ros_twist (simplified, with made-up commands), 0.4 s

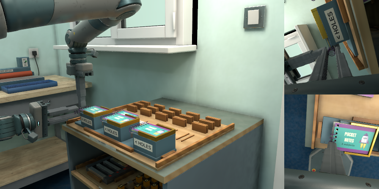R 535 65 100, -1 0 -100, 0 -100 0, 0. L 498 64 74, 100 -2 -1, 0 22 -98, 19. Base. Camera 40 -821 360, 67 71 -23, 72 -69 -3

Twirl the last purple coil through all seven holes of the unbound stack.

right_twist: {linear: {x: 0.000, y: 0.000, z: 0.000}, angular: {x: 0.00, y: 0.00, z: 0.00}}
right_gripper: {position: 0.000}
left_twist: {linear: {x: 0.002, y: 0.001, z: 0.000}, angular: {x: 2.04, y: -0.02, z: 0.01}}
left_gripper: {position: 0.018}
cmd_vel: {linear: {x: 0.000, y: 0.000}, angular: {z: 0.000}}
